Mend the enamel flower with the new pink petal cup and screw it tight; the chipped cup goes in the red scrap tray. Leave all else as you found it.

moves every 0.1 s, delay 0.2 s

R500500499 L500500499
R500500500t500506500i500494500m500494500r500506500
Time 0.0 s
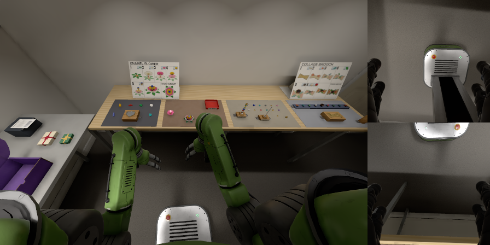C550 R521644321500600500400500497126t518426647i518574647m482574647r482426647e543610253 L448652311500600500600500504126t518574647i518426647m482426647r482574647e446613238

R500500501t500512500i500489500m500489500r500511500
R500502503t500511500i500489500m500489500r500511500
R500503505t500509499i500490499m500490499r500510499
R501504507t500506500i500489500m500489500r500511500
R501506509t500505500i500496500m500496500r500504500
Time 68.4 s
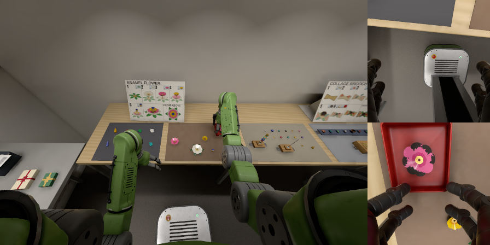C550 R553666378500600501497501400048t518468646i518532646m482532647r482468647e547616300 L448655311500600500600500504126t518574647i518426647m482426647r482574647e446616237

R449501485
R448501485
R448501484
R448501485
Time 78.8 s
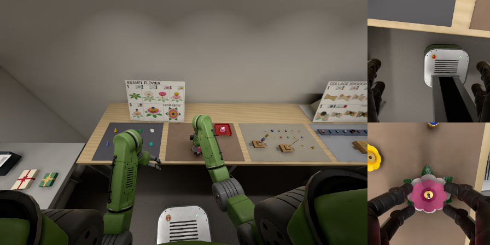C550 R521673346500600500497500400041t518472646i518529646m482528646r482471647e539628273 L448655311500600500600500504126t518574647i518426647m482426647r482574647e446616238

R509483511t500501500
R516486521t500505499i500493498m500493498r500508498
R523494531t500501500i500499500m500499500r500502500
R526500534t500504499i500495499m500495499r500506498
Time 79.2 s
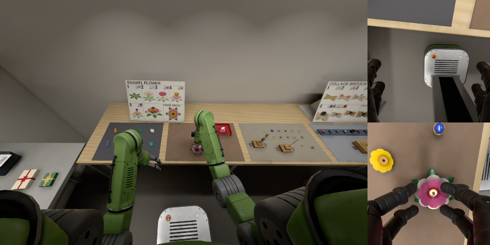C550 R524667349500600500497500400031t518477646i518524646m482524646r482477647e539626275 L448655311500600500600500504126t518574647i518426647m482426647r482574647e446616238

R524502531t500499501i500501501m500502501r500498501
R518502524m500501501
R512501515
R506500507r500498500
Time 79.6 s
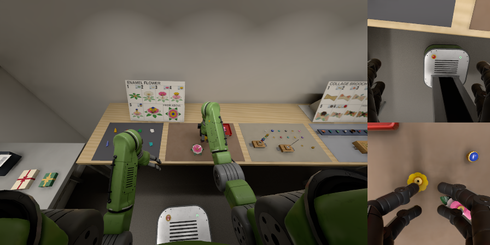C550 R534668362500600499497499400025t518479646i518520646m482520646r482481646e541622286 L448655311500600500600500504126t518574647i518426647m482426647r482574647e446616237

R503499502r500499500
hold
hold
hold
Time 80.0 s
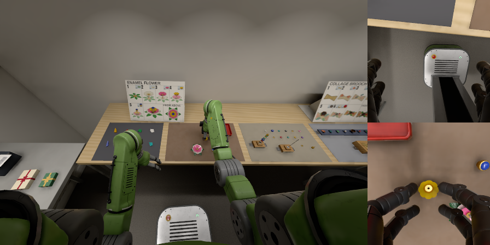C550 R537668366500600500497500400027t518478647i518521646m482522647r482478647e542621290 L448655311500600500600500504126t518574647i518426647m482426647r482574647e446616237

hold
hold
R499500499
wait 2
R500499499
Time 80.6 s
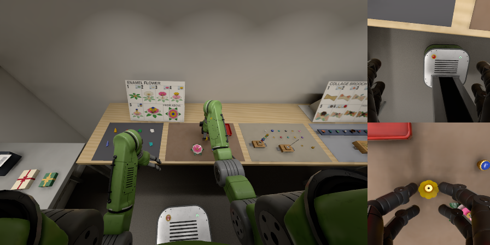C550 R536668365500600500497500400027t518478647i518521646m482522647r482478647e542621290 L448655311500600500600500504126t518574647i518426647m482426647r482574647e446616237

hold
R500500499
R500505499
R500510499
R501512499
R500513499
R500510499
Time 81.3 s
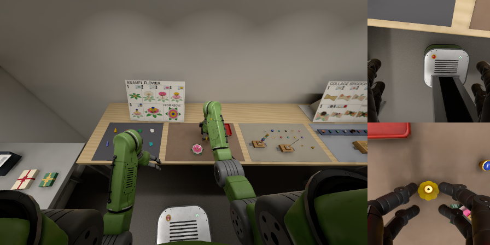C550 R536670366500600500497500400027t518478647i518521646m482522647r482478647e542622290 L448655311500600500600500504126t518574647i518426647m482426647r482574647e446616237

R500507499
hold
hold
hold
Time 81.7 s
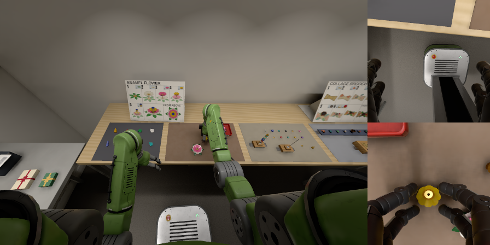C550 R536675365500600500497500400027t518478647i518521646m482522647r482478647e542624289 L448655311500600500600500504126t518574647i518426647m482426647r482574647e446616237

Rt500506500i500496500m500495500r500505500
hold
Rt500506500i500496500m500495500r500505500
Rt500506500i500496500m500495500r500505500
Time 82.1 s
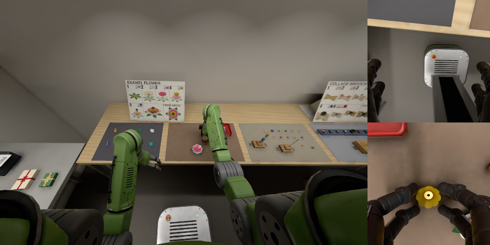C550 R536675365500600500497500400021t518482647i518519646m482519647r482481647e542624289 L448655311500600500600500504126t518574647i518426647m482426647r482574647e446616237

Rt500506500i500496500m500495500r500505500
Rt500506500i500496500m500495500r500505500
Rt500500499i500495500m500500499r500505500
Ri500495500m500501499r500500499
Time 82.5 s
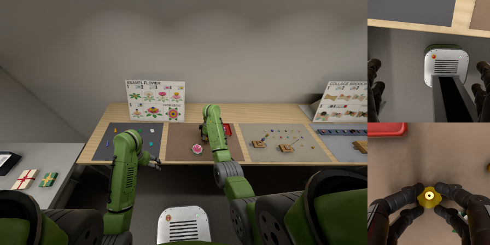C550 R536675366500600500497500400010t518489647i518515646m482514647r482486647e542624289 L448655311500600500600500504126t518574647i518426647m482426647r482574647e446616237

Ri500495500r500499500
Ri500495500
Ri500494499
Rt500499501i500494500
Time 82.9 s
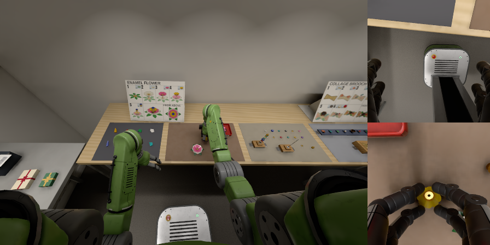C550 R536675366500600500497500400008t518487646i518511647m482515646r482486647e542624290 L448655311500600500600500504126t518574647i518426647m482426647r482574647e446616238

Ri500494500
Rt500502500i500496499m500498500r500504499
Rt500506498i500491496m500492498r500510497
Rt500507497i500491495m500491497r500511496
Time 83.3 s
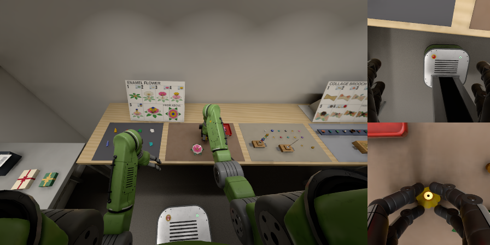C550 R536675366500600500497500400005t518487647i518508648m482515646r482486647e542624290 L448655311500600500600500504126t518574647i518426647m482426647r482574647e446616238

hold
Rt500503499m500493498
hold
hold
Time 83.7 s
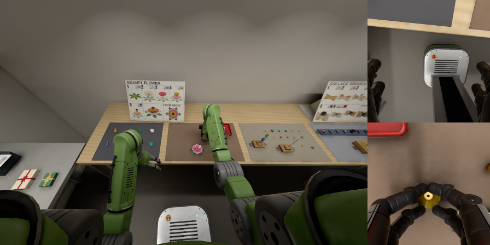C550 R536675366500600500497500400000t518492645i518506646m482512646r482487647e542624290 L448655311500600500600500504126t518574647i518426647m482426647r482574647e446616238

R500499499
R500494499
R500487499
R500480499
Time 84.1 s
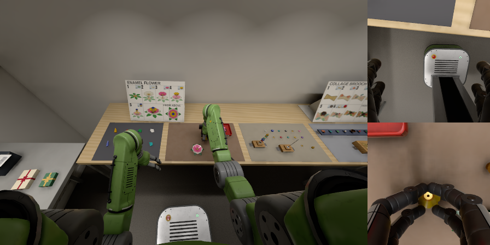C550 R536675365500600500497500400000t518492645i518506646m482512646r482487647e542624290 L448655311500600500600500504126t518574647i518426647m482426647r482574647e446616237

R500479499
R500483499
R500490499
hold
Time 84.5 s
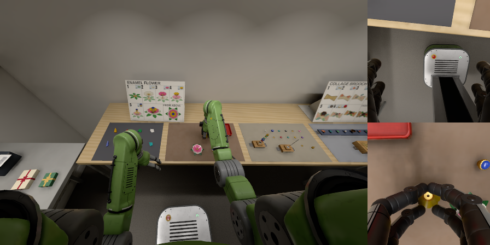C550 R536667365500600500497500400000t518492645i518506646m482512646r482487647e542621290 L448655311500600500600500504126t518574647i518426647m482426647r482574647e446616237

hold
R500499499
hold
R498499496
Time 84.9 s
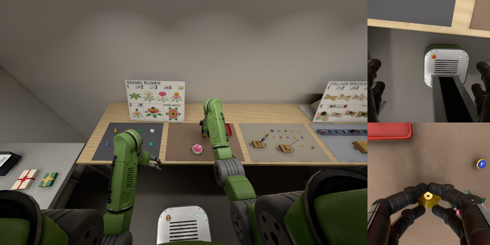C550 R536665365500600500497500400000t518492645i518506646m482512646r482487647e542620290 L448655311500600500600500504126t518574647i518426647m482426647r482574647e446616237

R495499491
R489499482500499500500
R482498473500498500500
R477498466500497500500
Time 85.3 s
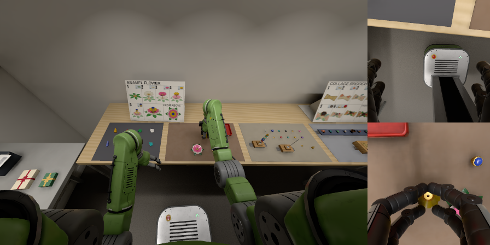C550 R535665363500600500497500400000t518492645i518506646m482512646r482487647e541621289 L448655311500600500600500504126t518574647i518426647m482426647r482574647e446616237

R476498464500497500500
R479498469
R485499478499498500500
R492499488
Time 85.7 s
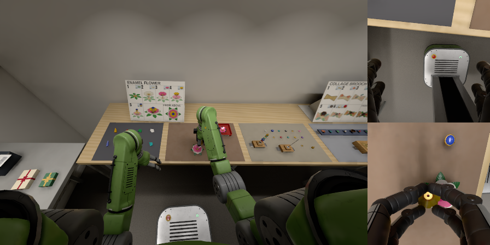C550 R525665350500600501501501400000t518492645i518506646m482512646r482487647e539623278 L448655311500600500600500504126t518574647i518426647m482426647r482574647e446616238

hold
R500500498
hold
hold
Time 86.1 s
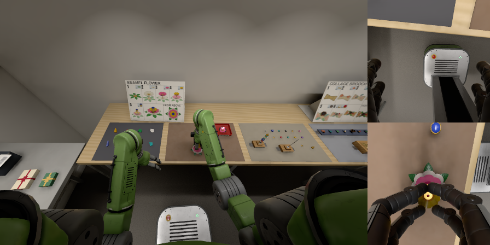C550 R522664345500600500502500400000t518492645i518506646m482512646r482487647e539624274 L448655311500600500600500504126t518574647i518426647m482426647r482574647e446616238

hold
R500503499
R500506500
R500507500
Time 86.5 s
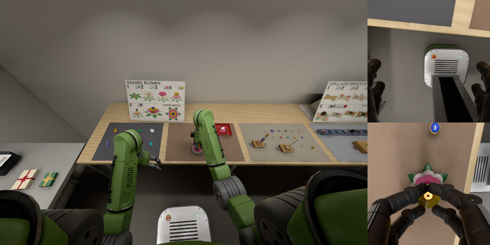C550 R522665345500600500502500400000t518492645i518506646m482512646r482487647e539624274 L448655311500600500600500504126t518574647i518426647m482426647r482574647e446616238

R500507499
R500507499
R501505499
R501504499
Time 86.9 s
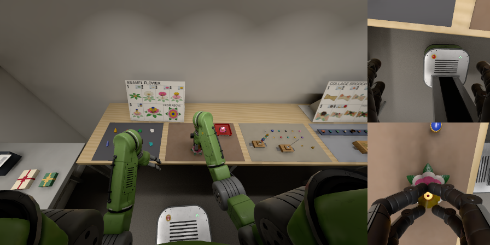C550 R522668345500600500502500400000t518492645i518506646m482512646r482487647e539626273 L448655311500600500600500504126t518574647i518426647m482426647r482574647e446616237

R500504499
R500504499
R500504499
R500503499
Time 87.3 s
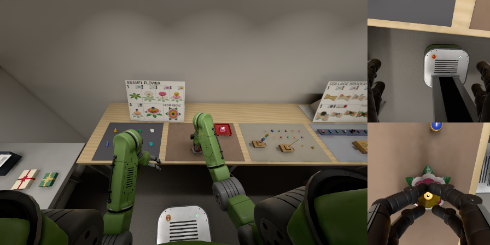C550 R522670345500600500502500400000t518492645i518506646m482512646r482487647e539627273 L448655311500600500600500504126t518574647i518426647m482426647r482574647e446616238

hold
R500501499
R501501499
hold
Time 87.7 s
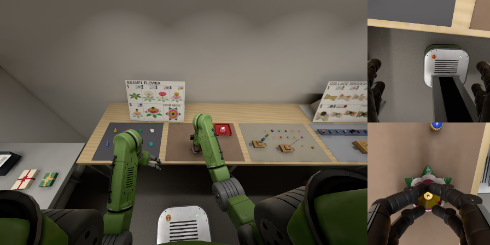C550 R522672345500600500502500400000t518492645i518506646m482512646r482487647e539627273 L448655311500600500600500504126t518574647i518426647m482426647r482574647e446616238

R500500499
hold
hold
hold
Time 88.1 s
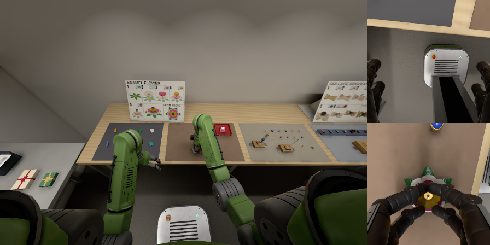C550 R522672345500600500502500400000t518492645i518506646m482512646r482487647e539628273 L448655311500600500600500504126t518574647i518426647m482426647r482574647e446616238

Rt500502499i500494497m500495497
Rt500498500i500500499m500499499r500505498
Rt500492501i500508500m500504500r500498499
Rt500490501i500512501m500506501r500495500
Rt500492501i500513501m500507501r500493500
